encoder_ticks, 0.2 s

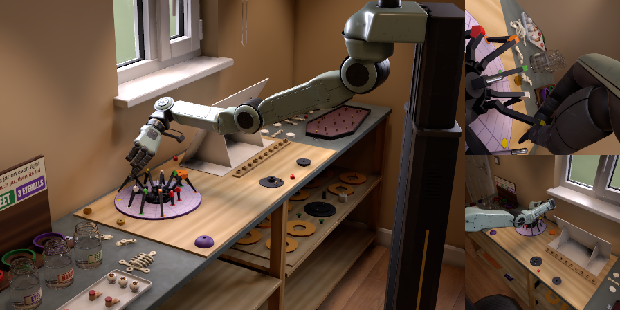R joints 25 56 35 61 -94 -131, 793 -111 106, 53 30 -80, -18 95 25, 0, tips 20 44 148, 22 66 150, 8 55 76, -13 51 67. Torso joints 548. Base. Camera 281 1857 979, 9 -92 -37, -100 -10 1
2335,2680,2444,2739,980,555,0,20,44,148,22,66,150,8,55,76,-13,51,67,548,0,0,2048

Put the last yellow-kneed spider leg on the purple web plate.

2337,2677,2449,2739,977,556,0,22,53,145,24,55,147,8,55,76,-13,51,68,548,0,0,2048
